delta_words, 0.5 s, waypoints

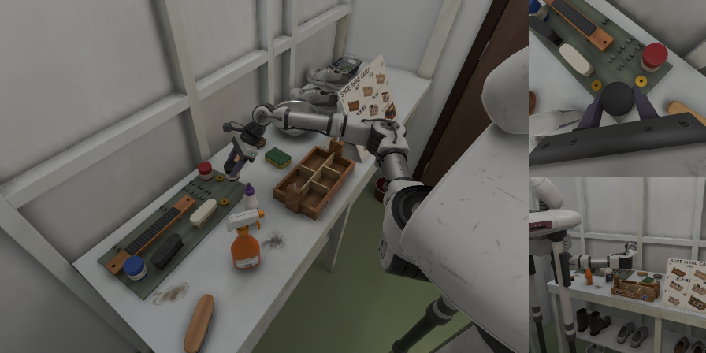R -133 685 739, -54 82 -20, -35 0 94, 50. Base. Camera 795, -2 70 71, 100 3 0

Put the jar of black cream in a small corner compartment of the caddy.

R right 89 up 69 near 24 cw 14 close 10 B500500500
